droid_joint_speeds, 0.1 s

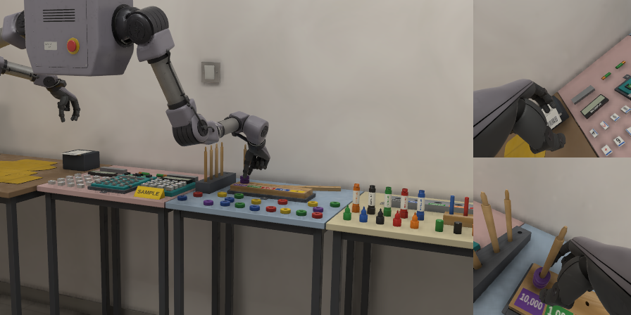R joints 15 13 80 31 -62 -3, 557 -303 70, -6 29 -96, 100 5 -4, 27, tips 15 18 125, 23 75 126, 5 43 71, -11 40 63, -27 39 56. L joints -25 76 120 40 -45 43, 439 462 244, 0 0 -100, -100 0 0, 48, tips 15 -15 124, 23 -78 125, 5 -78 125, -11 -40 66, -27 -38 59. Torso joints 531. Base. Camera -1507 -1339 526, 87 46 -17, 47 -88 1

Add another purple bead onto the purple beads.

[-0.38, 0.25, 0.59, 0.16, -0.15, 0.22, 0.71, 0.000, 0.000, 0.000, 0.000, 0.000, 0.000, 0.000, 0.000, 0.000, 0.000, 0.000, 0.000, 0.000, 0.000, 0.000, -0.06, 0.08, -0.01, -0.02, 0.07, 0.08, 0.50, 0.000, 0.000, 0.000, 0.000, 0.000, 0.000, 0.000, 0.000, 0.000, 0.000, 0.000, 0.000, 0.000, 0.000, 0.000, 0.000, 0.000, 0.000, 0.00]
